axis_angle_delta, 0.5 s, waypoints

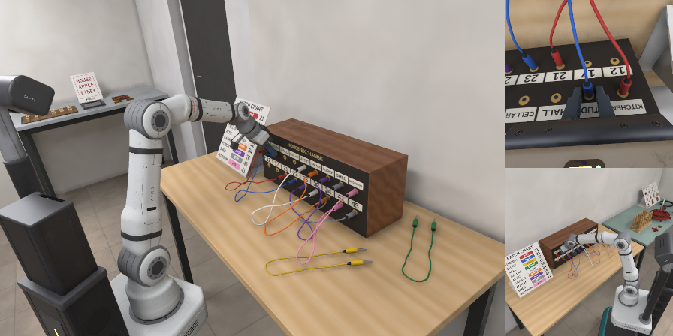R 652 -123 162, 49 -28 -83, 49 87 0, 22. Base. Camera -424 -698 682, 77 48 -43, 48 -87 -11

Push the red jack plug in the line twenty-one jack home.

position: -1.9 1.1 2.1; rotation: 0.65 0.38 0.65 0.1; gripper: 2.4
base: 0.0 0.0 0.0
